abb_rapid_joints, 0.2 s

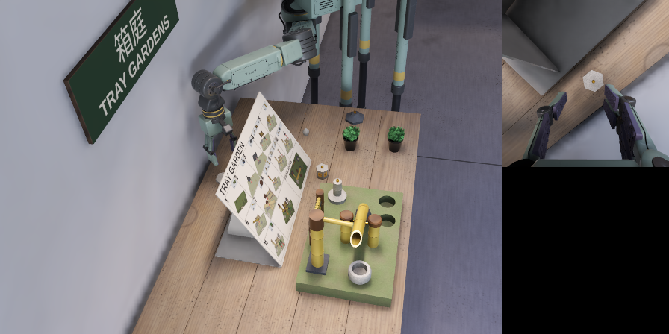R joints -71 114 100 58 70 95 -86, 701 440 952, -2 9 -100, 98 18 -1, 63. Torso joints 590. Base. Camera 984 1672 2091, -20 -69 -69, -92 37 -10
MoveAbsJ [-71.0,114.3,99.9,58.2,69.8,94.8,-86.3], vmax, fine, tool0;
g_MoveTo 63.1;
Set_torso [589.6];
Set_base [0.0,0.0,0.0];

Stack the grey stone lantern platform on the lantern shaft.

MoveAbsJ [-68.6,112.9,101.7,54.4,70.9,94.4,-89.6], vmax, fine, tool0;
Set_base [-0.1,0.1,0.0];
